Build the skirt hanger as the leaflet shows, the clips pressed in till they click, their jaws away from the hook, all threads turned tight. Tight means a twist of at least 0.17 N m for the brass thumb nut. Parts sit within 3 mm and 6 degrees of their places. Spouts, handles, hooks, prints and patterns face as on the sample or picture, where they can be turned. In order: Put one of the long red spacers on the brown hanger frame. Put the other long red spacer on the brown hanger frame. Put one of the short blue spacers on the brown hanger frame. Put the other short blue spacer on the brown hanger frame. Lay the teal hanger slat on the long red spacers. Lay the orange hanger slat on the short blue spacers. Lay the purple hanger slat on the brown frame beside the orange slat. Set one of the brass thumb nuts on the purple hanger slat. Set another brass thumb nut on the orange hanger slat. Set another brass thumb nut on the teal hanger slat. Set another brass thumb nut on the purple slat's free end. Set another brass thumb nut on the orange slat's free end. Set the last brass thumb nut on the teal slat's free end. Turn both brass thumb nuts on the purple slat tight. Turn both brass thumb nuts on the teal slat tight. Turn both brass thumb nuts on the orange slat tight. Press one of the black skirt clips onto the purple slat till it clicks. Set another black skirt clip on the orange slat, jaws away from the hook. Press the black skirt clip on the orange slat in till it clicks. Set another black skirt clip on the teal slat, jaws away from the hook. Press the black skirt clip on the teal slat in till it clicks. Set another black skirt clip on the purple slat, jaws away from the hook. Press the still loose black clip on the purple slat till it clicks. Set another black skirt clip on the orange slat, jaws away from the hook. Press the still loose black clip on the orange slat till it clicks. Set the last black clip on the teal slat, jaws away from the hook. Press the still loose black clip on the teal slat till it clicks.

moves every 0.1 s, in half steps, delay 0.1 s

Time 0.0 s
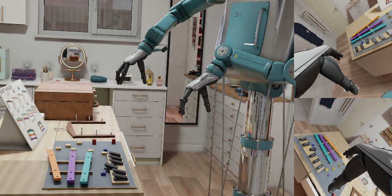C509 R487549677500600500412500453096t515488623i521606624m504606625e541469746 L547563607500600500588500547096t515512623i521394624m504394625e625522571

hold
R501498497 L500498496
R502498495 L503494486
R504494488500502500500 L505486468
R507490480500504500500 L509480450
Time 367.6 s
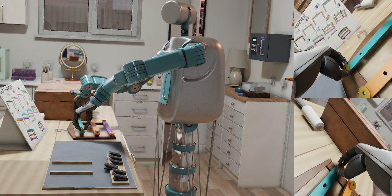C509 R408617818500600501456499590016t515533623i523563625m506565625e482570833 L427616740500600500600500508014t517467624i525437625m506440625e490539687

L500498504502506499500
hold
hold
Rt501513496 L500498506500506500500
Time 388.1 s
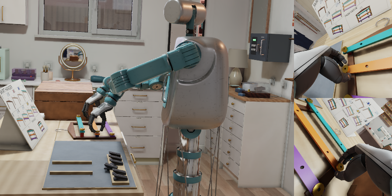C509 R427619823499600500412500452033t515523624i524571625m506571625e517566851 L444619745500600500576500566033t515477624i524429625m506429625e476551693

hold
Rt500504501i500495500m500495500 Lt500496500i500505500m500504500
Rt500509501i500490500m500489500 Lt500490500i500511500m500510500
Rt500502500i500499500m500498500 Lt500498500i500501500m500501500
Rt500509498i499496499m500496499 Lt500492499i500503499m500503499
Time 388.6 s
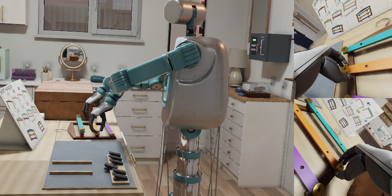C509 R427619823500600500412500452026t516526625i524567625m506566626e517566851 L445619745500600500575500566026t515474624i524434626m506433625e476551693

Rt500501500i500496500m500499500 Lt500502500i500504500m500503500
Rt500505499i500496500m500496499 Li500505500
R500500500t501510497i499496499m500494498 Li500504500m500501500
Rt501513496i499496498 Lt500493499i500501499m500501499
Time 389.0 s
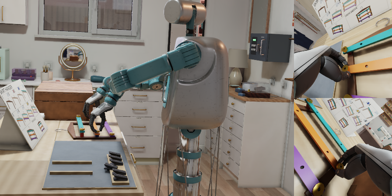C509 R427619823500600500412500452020t515529624i524563626m506564625e517566851 L444619745500600500575500566020t515472624i524438626m506436625e476551693

Lt501486497i499504498m500504498
Rt501512497i499495499m499494498 Lt501484496i499505498m500505498
R500500500500508500500 L500500500500510500500t501487496i499506498m500506498
R500500500499524498500 L500500500500528500500t501486496i499508498m500508497
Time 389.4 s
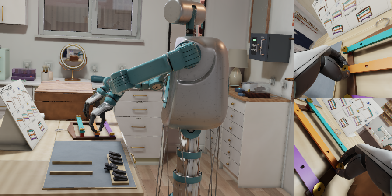C509 R427619823500600500412500452017t515531624i524563625m506563625e517566851 L445619745500600500576500566017t516469624i524438625m506436625e476551693

R500500500499548498500 L499500498500554500500
R499502498500574500500 L499500498500584500500e486468435
R499502498500592500500 L499500498500602500500t501485495i499508497
R500500500500598500500i499494498m500493498 L501500497500610500500t501484495m499508497e491454418
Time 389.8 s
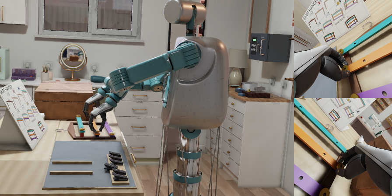C509 R427619823500600500403500474017t515531624i523563625m506563625e520569849 L445619745500600500591500542016t516469624i524439625m507437625e475547685

R500500500500600500500t501513496i499493498m500492497 L502502499499612498500
R500502500502600499500t501515495i499492497 L501502497499612498500e498448437
R500502500502600499500t501516495m500491497 L501502497499610498500
R498500501502598499500 L504504499499610498500e488424490
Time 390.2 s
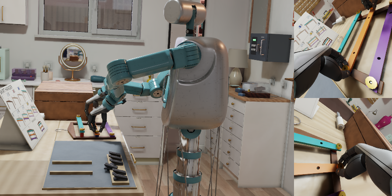C509 R427619823500600499413500550016t515531624i524563625m506563625e517576836 L445619745500600500590500457016t516469624i524439625m506437625e473538670

R498500501500596500500 L502504499499600498500
R498500501500596500500t501515495i499493498m500493497 L502502499499578498500
R500500500502590499500 L499502498500550500500
R499500498502570499500t502517495m500492497 L497502499500524500500
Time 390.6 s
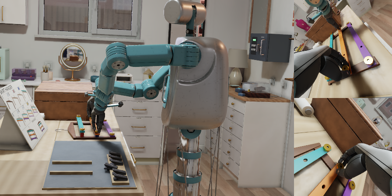C509 R427619823500600499458501591016t515531624i524562625m506562625e507574819 L445619745500600500547500412015t516469624i524439625m506437625e470521674

R499500498502546499500
R499500498500522500500t501512497i499495499m500494498
Rt501510497
hold
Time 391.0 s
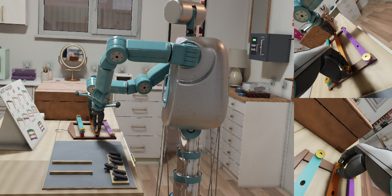C509 R427619823500600500501500600016t515532624i524562625m506563625e498567810 L445619745500600500532500405015t516469624i524439625m506437625e469517679

hold
R500500500500492500500t500507498i499497499m500496498 L499502498500494500500t500490497i499505499m500505498
R500500500500484500500t500501500i500499500m500499500 L500502500500486500500t500498500i500501500m500501500
R500500500500464500500t500499500i500501500m500501500e527526533 L500502500502468499500t500501500i500499500m500499500
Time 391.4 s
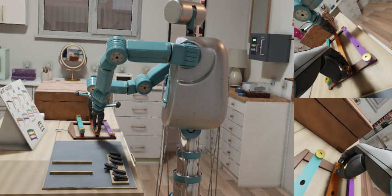C509 R427619823500600500499500600017t516531624i524563625m506563625e499568811 L445619745500600500535500406016t516469624i524439625m506437625e470517678

R499500498500442500500t500499500i500502500m500502500 L500502500500450500500t500502500i500498500m500499500e517574436
R500500500500418500500t500498500i500503500m500502500 L497500499500428500500t501502500i500497500m500498500
R502498499500400500500t500498500i500503500m500503500 L496496501501410502500t501503500i500497500m500498500
R503498501500390500500t499493500i500506500m500507500 L496496500501402502500t500506500i500494500m500494500e514570503
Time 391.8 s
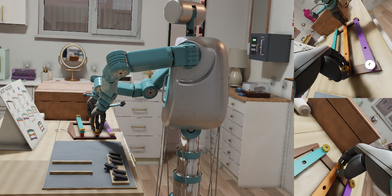C509 R427619823500600500454500589022t516529624i524565625m506565626e507574820 L445619745501600499568499427021t516471624i525436625m506434625e472530667

R503500501498388501500m500506500e556500599 L498496501501402502500i500494500m500495500
R501500502497388499500 L499498503501404502500
R501500502497390499500 L500498504501404502500i499497500e503542565
R499500503498392501500 L499500503501404502500
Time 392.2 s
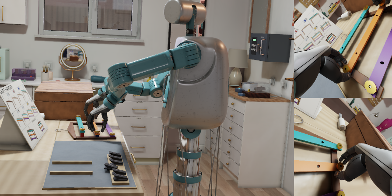C509 R427619822501600501404501529033t515523624i524571625m506572626e518575839 L445619745501600500599499488032t516477624i525430625m506429625e475543672

R498500505498396501500 L501502502501408502500e507536574
R498500505498412501500 L501504502500424500500
R497498503498434501500 L501502502498444501500
R496498501498464501500 L500500500498468501500
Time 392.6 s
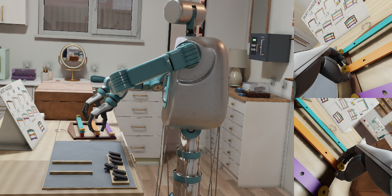C509 R427619823500600501408501462034t515522624i524571625m506572626e519568850 L445619745500600501589499546033t516477624i524429625m506429625e476550686

R498498501498486501500
L500500500500498500500
hold
hold
Rt500505500i500495500m500494500 Lt500496500i500504500m500505500
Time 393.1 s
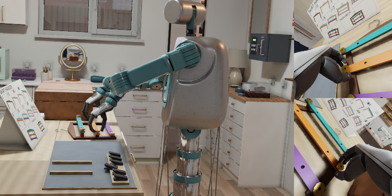C509 R427619823500600500412500452034t515522624i524571625m506572626e517566851 L445619745500600500584500554033t516477624i524429625m506429625e477552689

Rt500511500i500489500m500489500 Lt500490500i500509500m501510500
Rt500504500i499498500m500498499 Lt500498500i500499500m501500500
Ri499498500m500498499 Lt500493499i500502500m500502499
Rt500499500i500498500m500498499 Lt501488497i499504499m499505498
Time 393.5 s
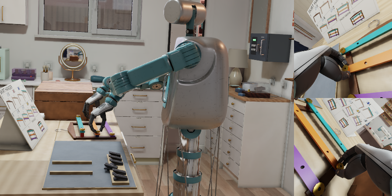C509 R427619823500600500412500452021t515529624i524565626m506566625e517566851 L445619745500600500584500554023t516472624i524433625m507434625e477552689

Rt501507498i500494499m500494499 Lt501484495i499509498m499509497
Rt501514497i499491498m500492498 Lt501485495
Rt502518495i498490497m500491497 Li500506498m500508497
R500500500500508500500 L500500500500508500500t501486496
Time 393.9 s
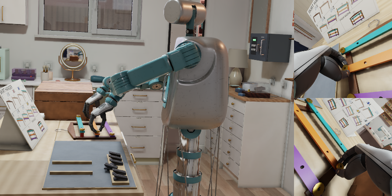C509 R427619823500600500412500452017t515531624i524562625m506563625e517566851 L445619745500600500584500554016t516467623i523437624m506435625e477552689

R500502500500524500500m499491497 L500500500500526500500
R500502500500548500500 L500500500500550500500i499505499e489478459
R500502500502574499500 L500500500500578500500
R500502500502592499500 L497500499500596500500
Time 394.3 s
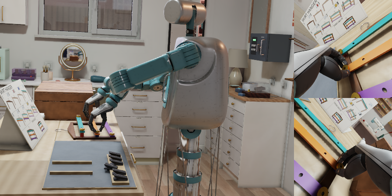C509 R427619823500600500403500474016t515531624i524561625m506563625e519567851 L445619745500600500595500531016t517467623i524437624m506436625e476550685

R500502500500598500500 L499502498499602498500e495456423
R500502500500600500500 L500502500499602498500
R500502500500600500500 L500502500499604498500t499486495m500508497e498448443
R500502500500600500500 L502502499499604498500
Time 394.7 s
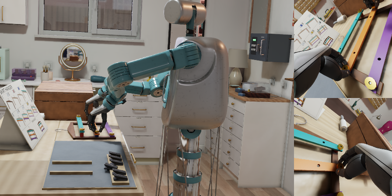C509 R427619823500600500409500542016t515531624i523561625m506563625e518575841 L445619745500600499592500461015t517467624i524437624m506436624e474542671

R498502501500600500500 L504504500501604497500e484420497
R500502500502600499500 L503504501501594497500
R500502500502600499500 L501502502501572497500
R500502500502590499500 L498502501499546498500
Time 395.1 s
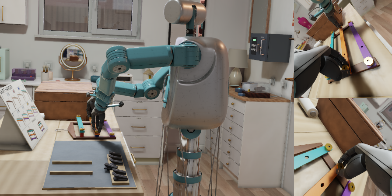C509 R427619823499600500459500591016t515531624i523561625m506562625e509575824 L445619745500600500545500411015t517467623i524437624m506436624e471526669

R499500498499568498500t501517494
R501500497499544498500 L501502502500506500500
L501502502500500500500
Lt498486495
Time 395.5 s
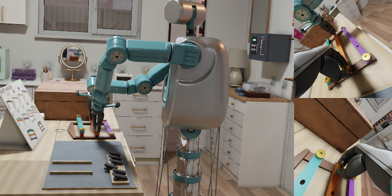C509 R427619823500600500500500600016t515531624i523561625m506563625e499567811 L445619745500600500532500405015t517467623i524437624m506436624e469517679

R500502500500500500500
hold
hold
R499500498500492500500t501513497i499493498m500492497 L501502502500494500500t498488497i499504499m500507498
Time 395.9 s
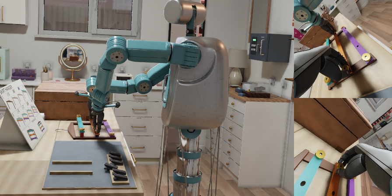C509 R427619823500600500503499600016t515531624i523561625m506563625e498567810 L445619745500600500532500405015t516467623i524438624m506436624e469517679

R499500498500482500500t500505499i500497499m500497499 L501502502500484500500t499496499i500501500m500503499
R500500500498464501500t500499500i500501500m500501500 L503502503500466500500t501500500i500499500m500499500
R500500500498446501500e540536549 L501502502500446500500t501501500i500498500m500498500
R500500500500422500500t500498500i500502500m500502500 L498500501500420500500t501501500i500497500m500498500e528598449
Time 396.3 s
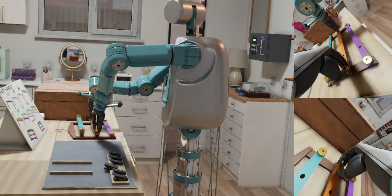C509 R427619823500600500484500599019t515530624i524563626m506564626e501570813 L445619745500600500547500412018t515469624i523438624m506435625e471523672

R500500500500402500500t500498500i500502500m500502500 L496496500501398502500t501502500i500497500m500498500
R503498501500392500500t500495500i500506500m500505500 L496494500501388504500t500505500i500495501m500496500e515574518
R503498501500388500500t500494500i500507500m500507500 L496496500501386504500t500506500i500495500
R501500502498388501500m501505500 L496498501501388504500t499505500i500496500e503550571
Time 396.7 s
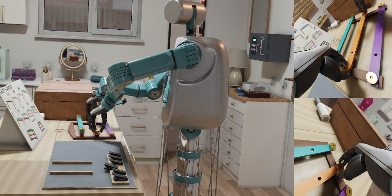C509 R427619823500600501425500566026t515526624i524567626m506568626e513576829 L445619745501600500593499464026t516473624i523433625m506431625e475542667

R501500502497388499500 L498500501501388502500t499503500i500497500
R501500502498390501500 L501500502501390502500t499502500e508540591
R499500503498394501500 L501502502500392500500
R497500503498412501500 L500502500498408501500
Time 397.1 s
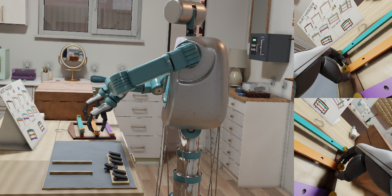C509 R428619822500600501400501492034t515523624i524571626m507572626e520572846 L444619745500600501591499540032t515477624i523429625m506429625e477551683

R497498503498432501500 L502502499498430501500
R499498503498460501500 L502500499498460501500
R498498501498484501500 L500500500500484500500
R498500501
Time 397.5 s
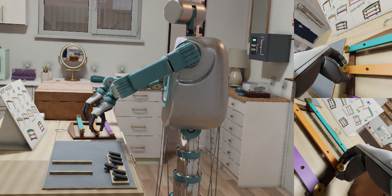C509 R427619823500600500412500452034t515523624i524571626m507572626e517566851 L444619745500600500566500575033t515477624i523429625m506429625e480556695

hold
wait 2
Rt500501501i500498500m500497500 Lt500499500m500501500
Rt500507501i500492500m500492500 Lt500494500i500506500m500506500
Rt500506500i500494500m500494500 Lt500489500i500511500m500511500
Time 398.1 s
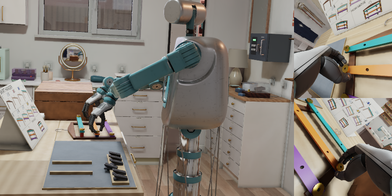C509 R427619823500600500412500452033t515523624i524571626m507571626e517566851 L444619745500600500566500575033t515477624i523429625m506429625e480556696

Rt501508498i500496499m500496498 Lt500497500i500501500m500501500
Rt500504500i500497500m500496500 Lt500501500i500499500m500501500
Rt500503499m500498499 Lt500498500i500501500m500502500
Rt501508498i499496499m500496499 Lt501490498i500507499m500507499
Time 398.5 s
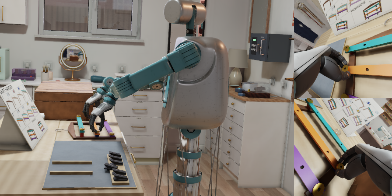C509 R427619823500600500412500452020t515529624i524564625m507565625e517566851 L444619745500600500566500575023t515472624i524434625m506434625e480556696

Rt501513496i499494498m500494498 Lt502483496i499510498m500509497
Lt501485496i499507498
R500500500500514500500 L500500500500514500500t501485495i499507498m499508497e494492489
R500500500500534500500 L500500500500534500500t501485495
